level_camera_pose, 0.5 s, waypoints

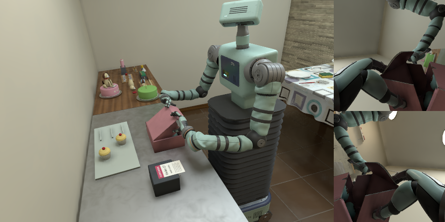R -57 570 1086, -24 42 -88, 34 -81 -47, 72, tips 12 -3 104, 18 81 106, 4 82 105. L -14 570 931, -65 41 63, -5 81 -58, 72, tips 13 3 105, 18 -82 106, 3 -82 105. Base. Camera 713, -4 47 88, 100 9 0
R486643522476542412534419453072t500500500i500500500m500500500 L497642483435541563495581442072t500500500i500500500m500500500 B500500500

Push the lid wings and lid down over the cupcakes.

R486643522476541412535419453069t501502501 L497643483434540564494581442070t502497500i500501500
